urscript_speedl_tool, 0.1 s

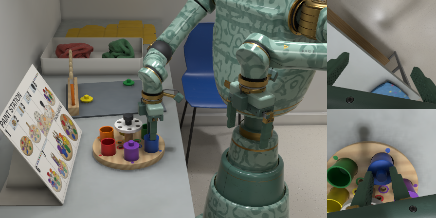R -27 758 1333, -1 100 1, 24 1 -97, 29. L 216 571 1013, -1 100 0, 54 0 -84, 110. Base. Camera 843, 1 45 89, 100 -1 0

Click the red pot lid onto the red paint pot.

speedl(in_tool([-0.014, -0.043, -0.172, 0.00, 0.00, 0.00]), a=5) # right
rq_move(187) # right
speedl(in_tool([0.000, 0.000, 0.000, 0.00, 0.00, 0.00]), a=5) # left
rq_move(0) # left
set_base([0.000, 0.000, 0.00])
